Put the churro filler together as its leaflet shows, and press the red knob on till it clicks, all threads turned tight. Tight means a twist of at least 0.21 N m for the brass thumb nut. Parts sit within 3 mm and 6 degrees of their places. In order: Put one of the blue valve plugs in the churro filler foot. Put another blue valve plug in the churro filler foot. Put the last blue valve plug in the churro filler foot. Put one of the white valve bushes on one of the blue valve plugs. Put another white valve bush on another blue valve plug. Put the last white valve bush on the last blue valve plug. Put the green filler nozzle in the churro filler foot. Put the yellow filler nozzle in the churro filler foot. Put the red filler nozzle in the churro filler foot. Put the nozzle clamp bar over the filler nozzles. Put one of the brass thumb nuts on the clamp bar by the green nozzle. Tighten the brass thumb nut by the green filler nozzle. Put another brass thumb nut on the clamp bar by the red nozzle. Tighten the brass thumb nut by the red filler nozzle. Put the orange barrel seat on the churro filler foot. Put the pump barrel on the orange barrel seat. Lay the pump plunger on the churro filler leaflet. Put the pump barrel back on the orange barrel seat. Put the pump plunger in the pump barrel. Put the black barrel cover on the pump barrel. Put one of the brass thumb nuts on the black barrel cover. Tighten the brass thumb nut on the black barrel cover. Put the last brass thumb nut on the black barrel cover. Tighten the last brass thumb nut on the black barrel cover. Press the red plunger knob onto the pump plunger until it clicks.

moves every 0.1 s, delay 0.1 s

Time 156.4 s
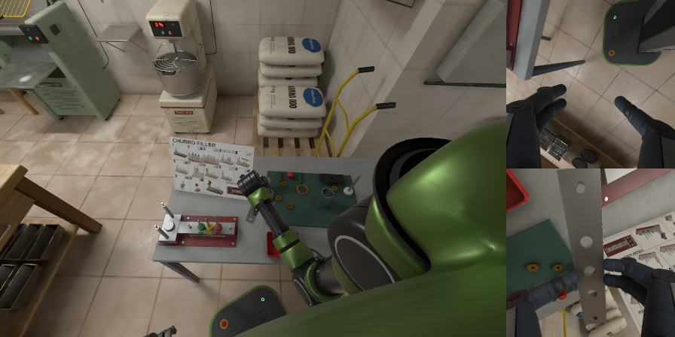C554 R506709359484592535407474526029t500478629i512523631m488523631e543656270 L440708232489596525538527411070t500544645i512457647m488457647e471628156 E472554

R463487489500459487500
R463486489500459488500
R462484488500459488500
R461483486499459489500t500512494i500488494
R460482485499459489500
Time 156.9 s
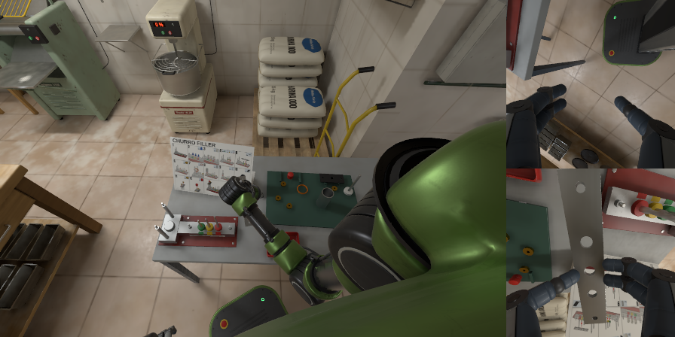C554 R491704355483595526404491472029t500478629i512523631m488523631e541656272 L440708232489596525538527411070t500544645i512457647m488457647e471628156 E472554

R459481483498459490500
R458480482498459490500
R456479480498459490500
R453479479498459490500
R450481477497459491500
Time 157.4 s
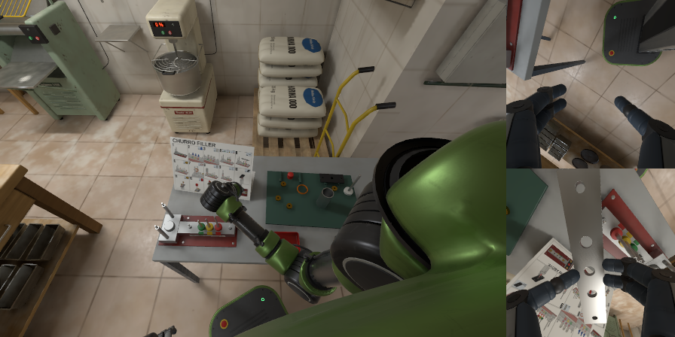C554 R475697349486598515433502425029t500477629i512523631m488523631e537656274 L440708232489596525538527411070t500544645i512457647m488457647e471628156 E472554

R448488476496461491500
R448497476495463491500
R457510480495468491500
R469519486495474492500
R482523492496482494500
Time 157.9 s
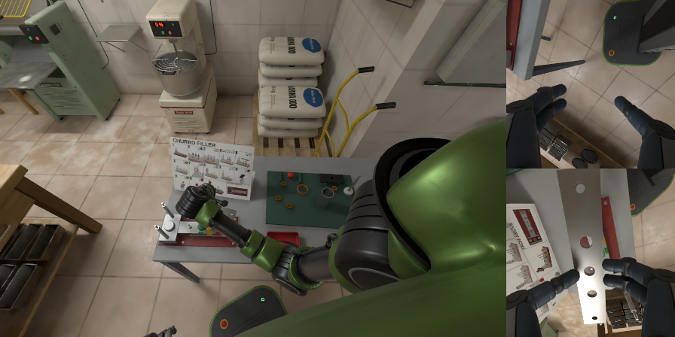C554 R456694340495600504480503402029t500477629i512523631m488523631e528655278 L440708232489596525538527411070t500544645i512457647m488457647e471628156 E472554

R492521496497489496500
R498514498
hold
hold
hold
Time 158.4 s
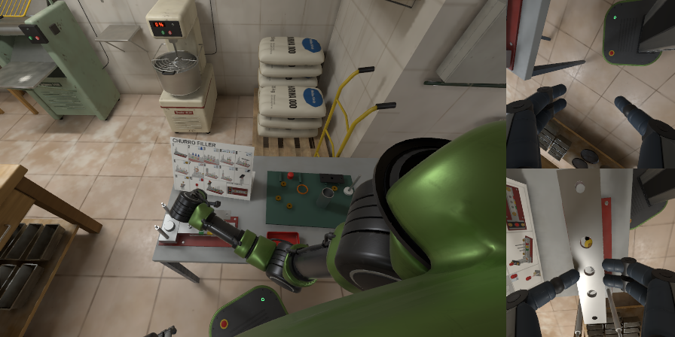C554 R451702338500600499496500400029t500477629i512523631m488523631e525654279 L440708232489596525538527411070t500544645i512457647m488457647e471628156 E472554

hold
hold
hold
R501498499
R502498499
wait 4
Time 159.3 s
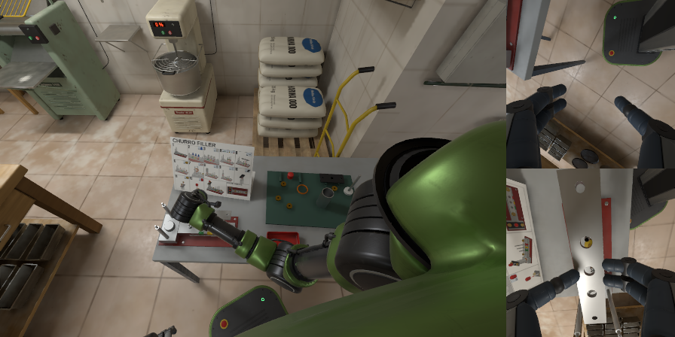C554 R451702338500600499496500400029t500477629i512523631m488523631e526654279 L440708232489596525538527411070t500544645i512457647m488457647e471628156 E472554

R501505499
R501512499501500500500
R501519499
R501523499
R500529499
R500534499
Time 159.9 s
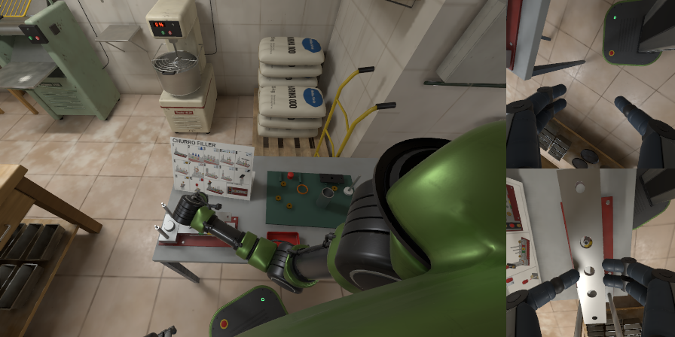C554 R451707338500600500496500400029t500477629i512523631m488523631e526654279 L440708232489596525538527411070t500544645i512457647m488457647e471628156 E472554

R500538500
R501537500
R501531500
R501523499
R501515499
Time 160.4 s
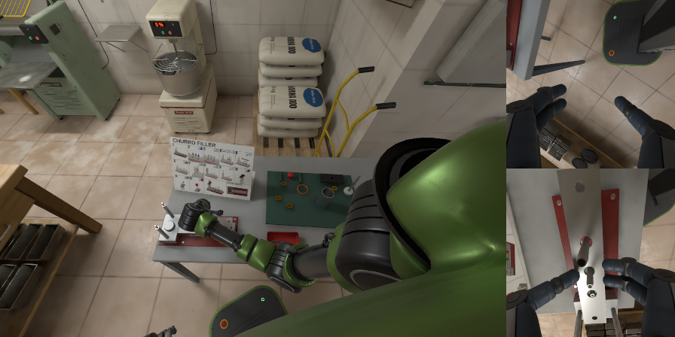C554 R451721338501600500496500400029t500477629i512523631m488523631e525654279 L440708232489596525538527411070t500544645i512457647m488457647e471628156 E472554

R501508499
hold
hold
hold
hold
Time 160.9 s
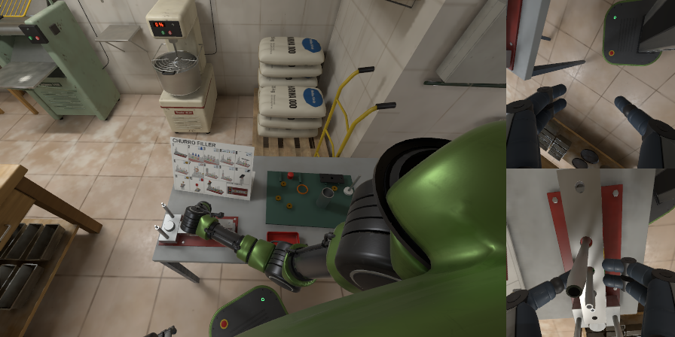C554 R451726338500600500496500400029t500477629i512523631m488523631e525654279 L440708232489596525538527411070t500544645i512457647m488457647e471628156 E472554

R501501499501499500500
R501504499
R501506499502500500500
R501506499
R501506499502500501500
R501507499502500501500
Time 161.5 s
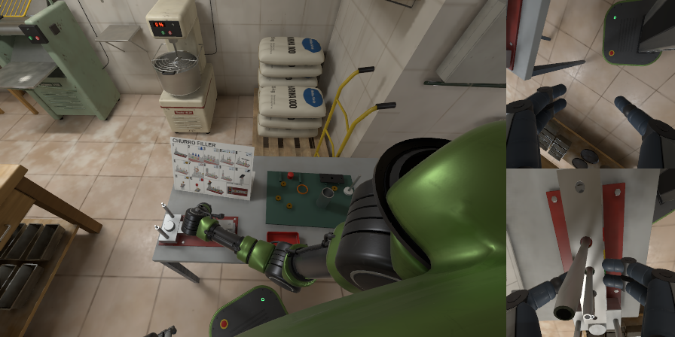C554 R451728338500600502497502400029t500477629i512523631m488523631e525654279 L440708232489596525538527411070t500544645i512457647m488457647e471628156 E472554

R501507499
R501507499502500500500
R501507500
R501507500
R500507500
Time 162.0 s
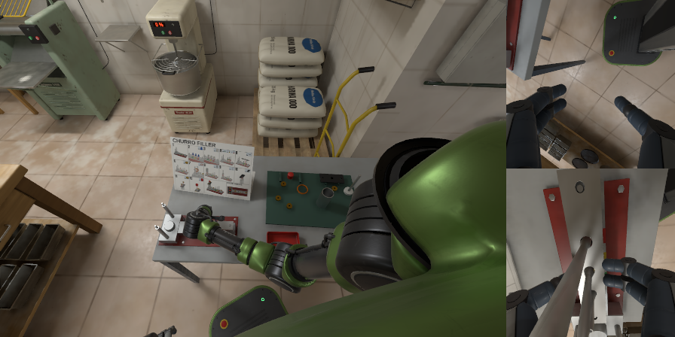C554 R451731337500600504497504400029t500477629i512523631m488523631e525654279 L440708232489596525538527411070t500544645i512457647m488457647e471628156 E472554

R500507499
R500506499
R500504500
R501502500
hold
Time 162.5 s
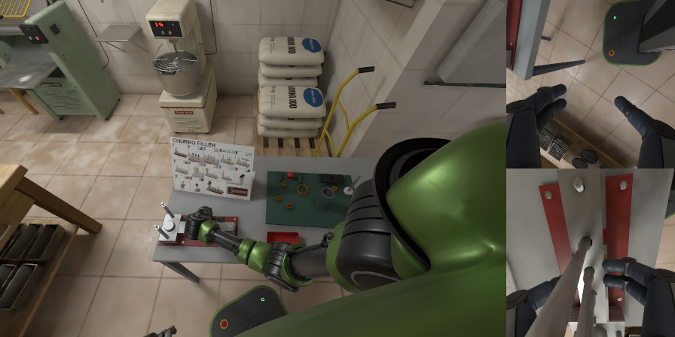C554 R451734337500600504497504400029t500477629i512523631m488523631e524654279 L440708232489596525538527411070t500544645i512457647m488457647e471628156 E472554

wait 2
R501500499t500507497i500494498m500495499
Rt500501500i500499500m500499500
Rt500498500i500502500m500502500
Rt500497500i500503500m500503500
Rt500496500i500505500m500505500
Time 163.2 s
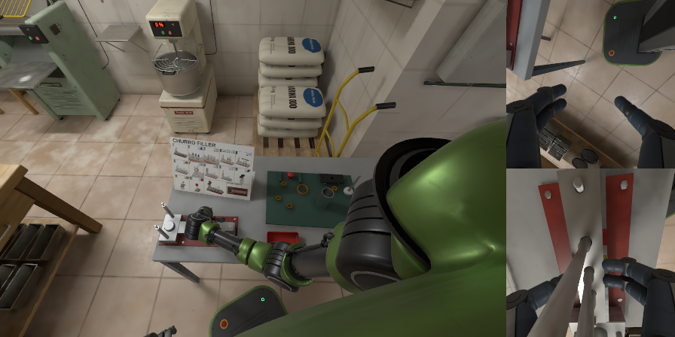C554 R451735338500600504497504400029t500477629i512523631m488523631e524654280 L440708232489596525538527411070t500544645i512457647m488457647e471628156 E472554

Rt500491500i500508500m500508500
hold
hold
hold
hold
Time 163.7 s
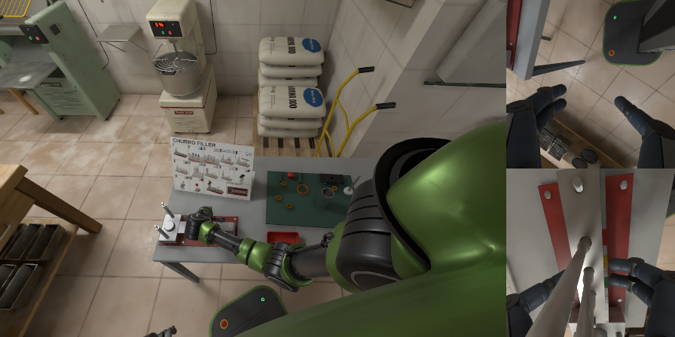C554 R451735337500600504497504400046t500468629i512531631m488531631e524654279 L440708232489596525538527411070t500544645i512457647m488457647e471628156 E472554

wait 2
R501494500
R501488500
R501478500
R501472500
R501476500
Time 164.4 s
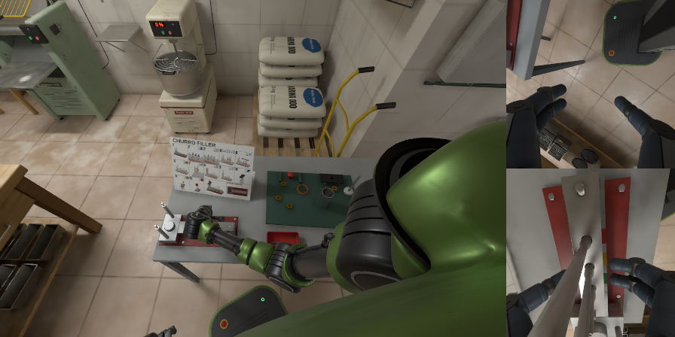C554 R451731338500600505497505400048t500467629i512532631m488532631e525654279 L440708232489596525538527411070t500544645i512457647m488457647e471628156 E472554

hold
hold
hold
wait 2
Rt500498503i500502502m500502502
Rt500489510i500511509m500511509
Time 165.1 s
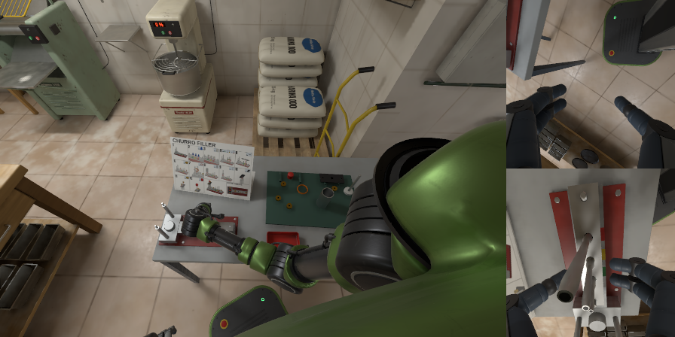C554 R451726338500600504497504400048t500467629i512532631m488532631e526654278 L440708232489596525538527411070t500544645i512457647m488457647e471628156 E472554

Rt500474515i500526515m500526515
Rt500466512i500530513m500530513
Rt500472506i500525507m500525507
Ri500513502m500513502
Rt500493499i500508499m500508499
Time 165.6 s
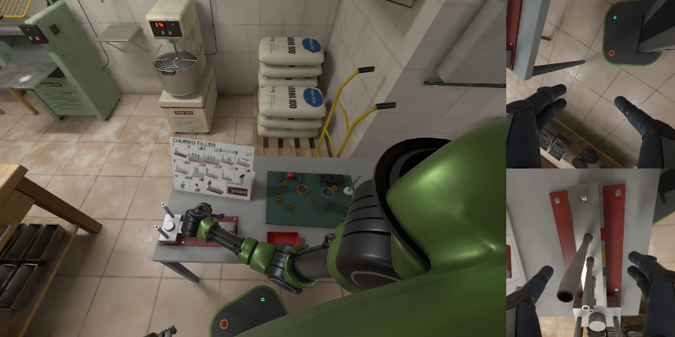C554 R451726338500600504497504400117t500431646i512566647m488566647e526654278 L440708232489596525538527411070t500544645i512457647m488457647e471628156 E472554

Rt500498500
Rt500499500i500503499
R503494501t500509500i500492500m500492500
R509484503499499499500t500512500i500488500m500488500
R521475508498498498500t500511500i500489500m500488500
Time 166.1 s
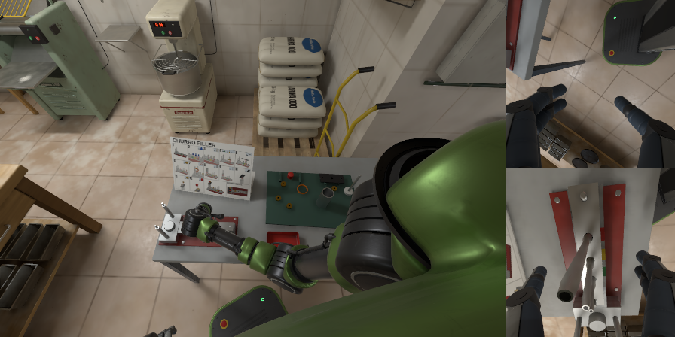C554 R451726338500600504497504400126t500427646i512571647m488571647e526654278 L440708232489596525538527411070t500544645i512457647m488457647e471628156 E472554

R537469514497498498500t500511500i500490500m500489500
R552470519496497498500t500511500i500489500m500489500
R563473524496497498500t500511500i500489500m500489500
R568478527495497498500t500510500i500489500m500489500
R570481529496498499500t500511500i500489500m500489500
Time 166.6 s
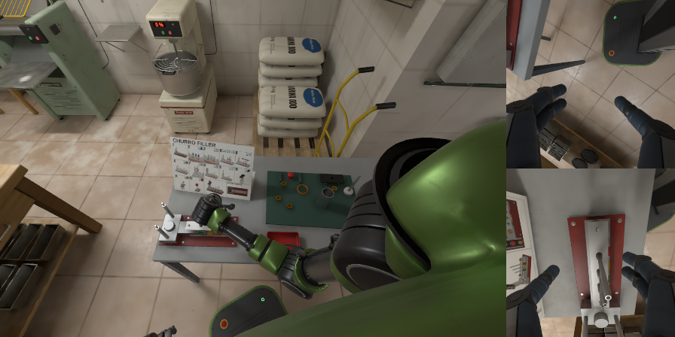C554 R465715343502600500500500400088t500446646i512552647m488551647e535656275 L440708232489596525538527411070t500544645i512457647m488457647e471628156 E472554

R570484531496499499500t500511500i500489500m500488500
R570487532497501500500t500511500i500489500m500488500
R570489534498503501500t500511500i500488500m500488500
R570492536499505501500t500512500i500488500m500489500
R569495538500506501500t500503499i500497499m500497499
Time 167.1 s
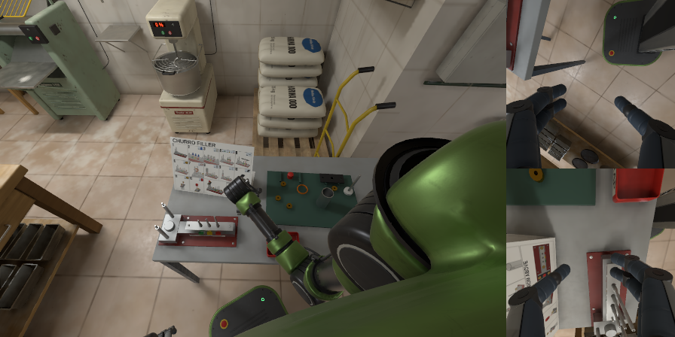C554 R492709355502600495501495400055t500463646i512535647m488534647e542656271 L440708232489596525538527411070t500544645i512457647m488457647e471628156 E472554

R568498540501507501500t500510497i500492498m500492498
R565501540502508501500t500503499i500498499m500498499
R562503539502508501500t500510498i500493499m500493499
R555504536502507500500t500500501i500499501m500500501
R548504532501506500500t500505500i500496500m500496500
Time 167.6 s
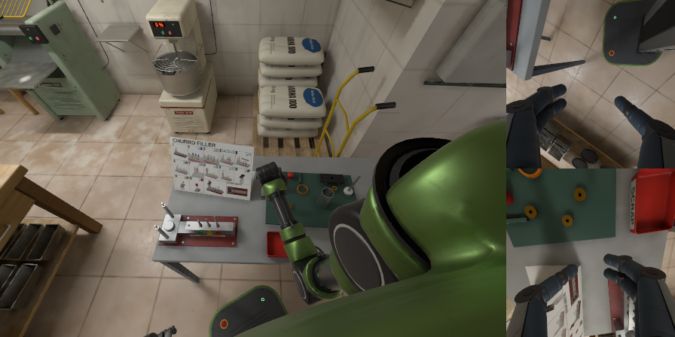C554 R518709370499600495491495400035t500474644i512526646m488525646e542656273 L440708232489596525538527411070t500544645i512457647m488457647e471628156 E472554

R539504526500505499500t500497502i500502501m500502501
R530503520t500497501
R520502513
R511501507500501500500i500501500
Rm500501500
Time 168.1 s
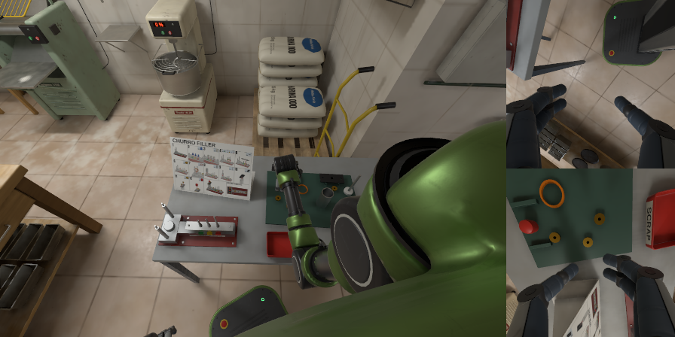C554 R534710380499600495485495401036t500473646i512526647m488526646e542656280 L440708232489596525538527411070t500544645i512457647m488457647e471628156 E472554

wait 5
R500500499
hold
hold
R499502499 L500502499
R499507499e500507500 L500507499e501507500
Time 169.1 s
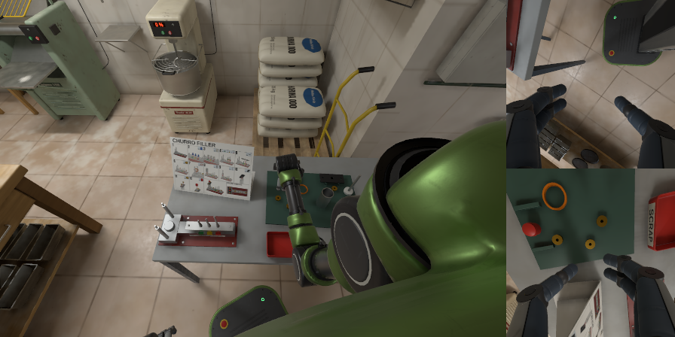C554 R535710381499600495485495401037t500473646i512527647m488526647e542656280 L440708232489596525538527411070t500544645i512457647m488457647e471628156 E472554

R500516499e500516500 L500516499e501516500
R500525499e500524500 L500525500e500525501
R500532500e500528501 L500533500e500529501
R500533500e500529501 L500534500e500530501
R500531500e500529501 L500532499e500530501
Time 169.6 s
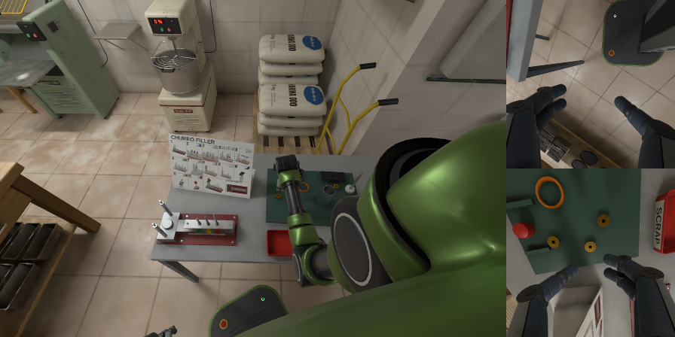C554 R535712381499600495485495401037t500473646i512527647m488526647e542655280 L440710232489596525538527411070t500544645i512457647m488457647e471628157 E472554

R500529499e500529500 L500529499e500529500
R500528499e500529500 L500528499e500529500
R500528499e500529500 L500528499e500529500
R500527499e500529501 L500527499e500529500
R500523500e500529501 L500523500e501528499
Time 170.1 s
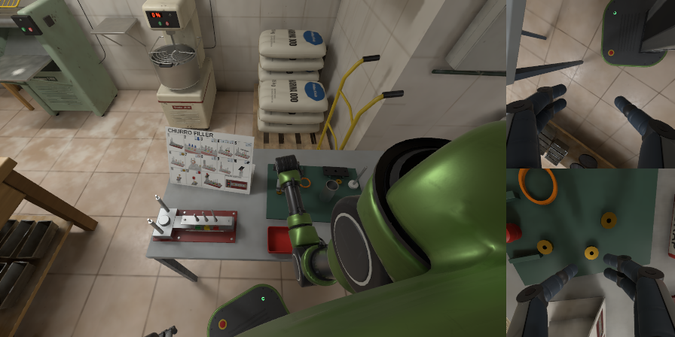C554 R535712381499600495485495401037t500473646i512527647m488526647e542655280 L440710232489596525538527411070t500544645i512457647m488457647e471628157 E472554

R500515500e500522501 L500515500e501521499
hold
hold
hold
L500501499
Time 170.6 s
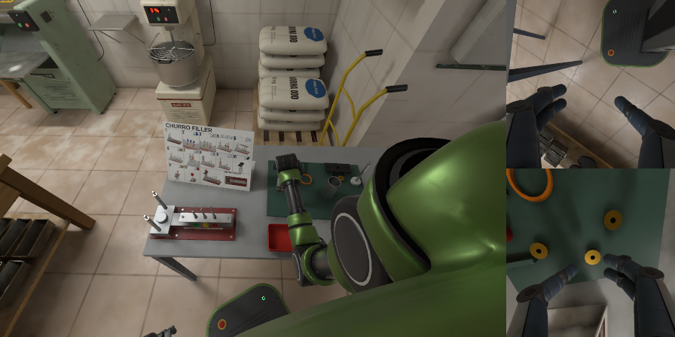C554 R535710381499600495485495401037t500473646i512527647m488526647e542656280 L440708232489596525538527411070t500544645i512457647m488457647e471628156 E472554

hold
R500500499
hold
R500507498
R501515498
R501521497
R501523498
R500519499
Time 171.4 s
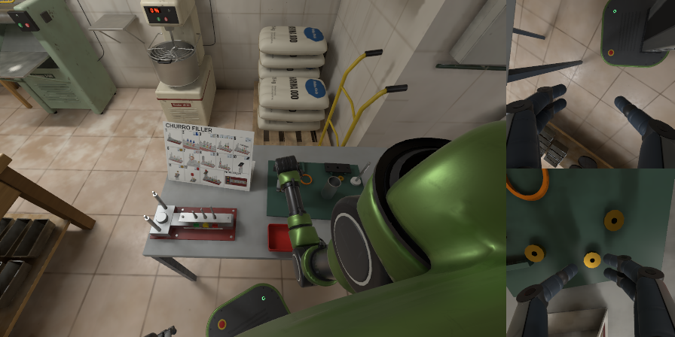C554 R535714380499600495485495401037t500473646i512527647m488526647e542656280 L440708232489596525538527411070t500544645i512457647m488457647e471628156 E472554

R500514499
hold
R500504499
hold
Rt500503500i500498500m500498500
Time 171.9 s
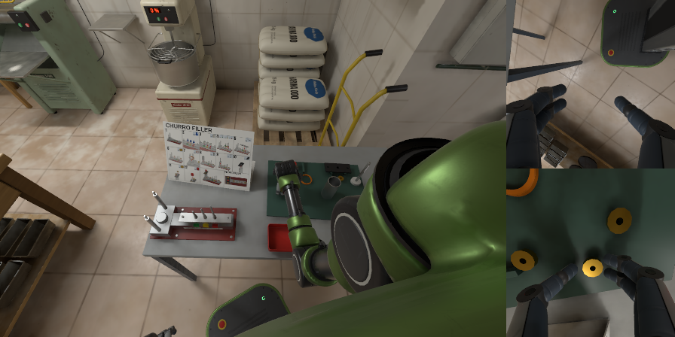C554 R535719380499600495485495401037t500473646i512527647m488526647e542656280 L440708232489596525538527411070t500544645i512457647m488457647e471628156 E472554

Rt500505500i500495500m500495500
Rt500505500
Rt500505500i500495500m500495500
Rt500505500i500495500m500495500
Rt500505500i500495500m500495500
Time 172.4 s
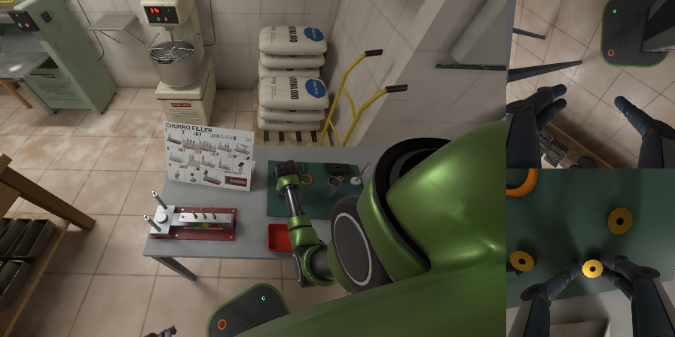C554 R535720380499600495485495401027t500478646i512522647m488522647e542656280 L440708232489596525538527411070t500544645i512457647m488457647e471628156 E472554

Rt500503500i500498500m500495500
Rt500504498i500498499m500498499
Rt500508497i500495498m500495498
Rt500508497i500494498
hold
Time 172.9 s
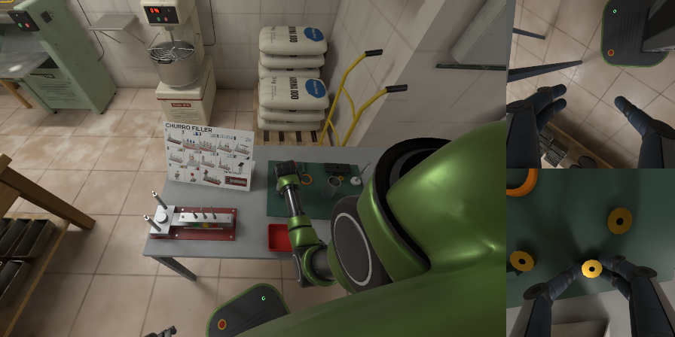C554 R535720380499600495485495401022t500481645i512520647m488519647e542656280 L440708232489596525538527411070t500544645i512457647m488457647e471628156 E472554

R500499500m500494498
hold
hold
R500494500
R499489499
R490482497
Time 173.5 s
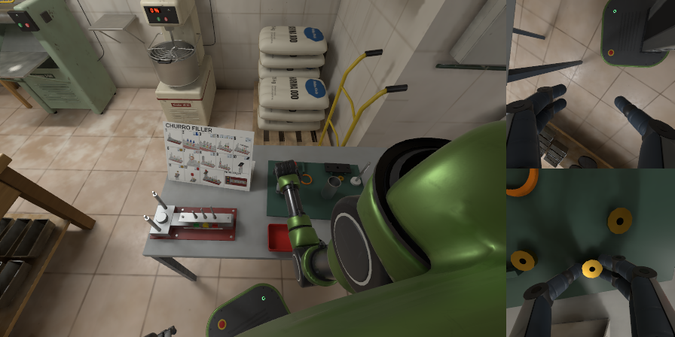C554 R535719380499600495485495401021t500481645i512519646m488519646e542656280 L440708232489596525538527411070t500544645i512457647m488457647e471628156 E472554

R479477493500499500500
R463470489499497500500
R449465486499496499500
R438461483498494499500t500509497i500493498m500493498
R432459481497493499500t500510497i500492498m500492498
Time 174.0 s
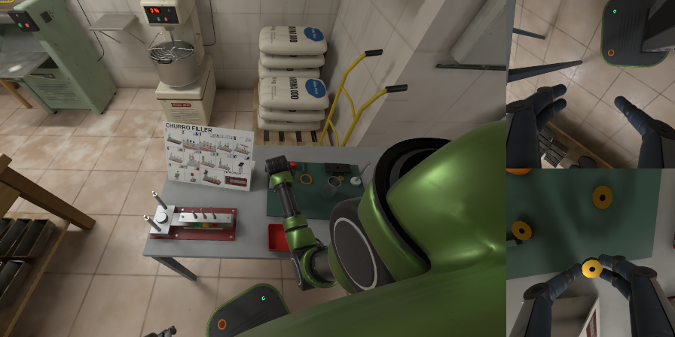C554 R523709377500600495488495401021t500481645i512519646m488519646e541656279 L440708232489596525538527411070t500544645i512457647m488457647e471628156 E472554

R428458479497492499500m500492497
R427459477497491499500i500492497
R425462475497490499500m500491497
R424464474497489499500
R423468472497488499500
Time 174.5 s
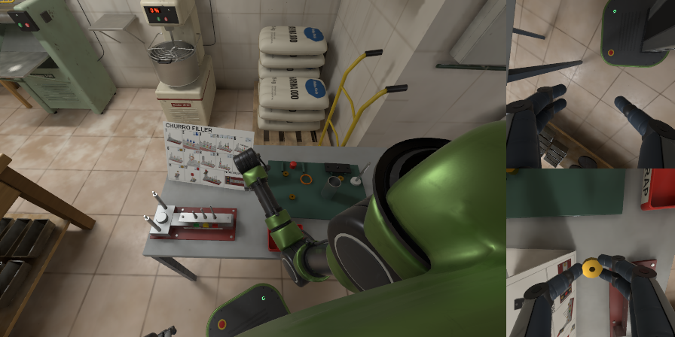C554 R495693369503600492499492400020t500482645i512519646m488519646e536655283 L440708232489596525538527411070t500544645i512457647m488457647e471628156 E472554

R423471470498486500500
R423475468499485500500
R422478466499484500500
R422482464500483501500
R422486462500482501500
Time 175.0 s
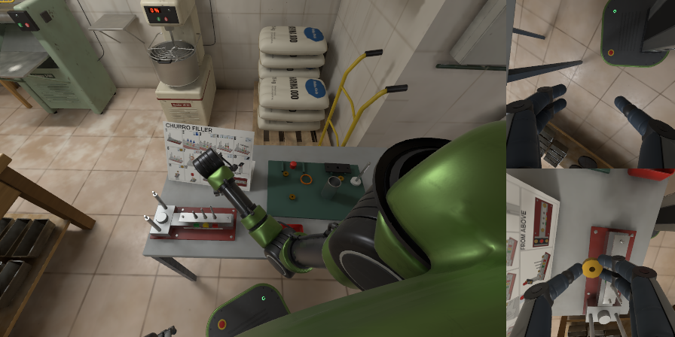C554 R465683358506599491518490402020t500482645i512519646m488519646e525652288 L440708232489596525538527411070t500544645i512457647m488457647e471628156 E472554

R424491462501481502500
R426498462501481502500
R435509465501483503500
R445521469501486503500
R461530478501489503500
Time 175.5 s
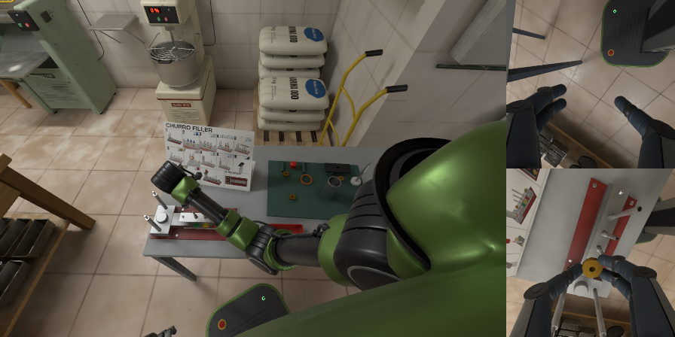C554 R436682344506600493542491409020t500482645i512519646m488518646e512648289 L440708232489596525538527411070t500544645i512457647m488457647e472628156 E472554

R475534485501491503500
R488531492501494503500
R496526496
R500516498500498502500
hold
